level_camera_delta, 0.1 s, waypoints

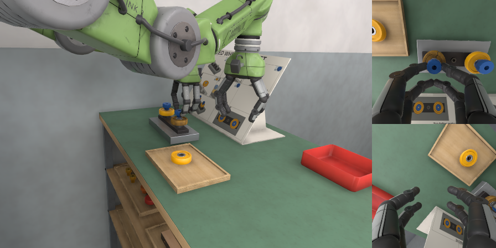R 144 183 623, 0 100 0, -90 0 44, 55, tips 18 -36 147, 18 35 147, -18 35 147, -18 -35 147. L 7 232 784, 0 100 0, -45 0 89, 22, tips 18 19 146, 18 -19 146, -18 -6 142, -18 6 142. Base. Camera 323, 2 33 94, 100 -5 0

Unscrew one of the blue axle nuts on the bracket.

R500501500500500500500t500500500i500500500m500500500r500500500 L491500508500414500484t500485495i500520493m500505498r500495498 B501500500
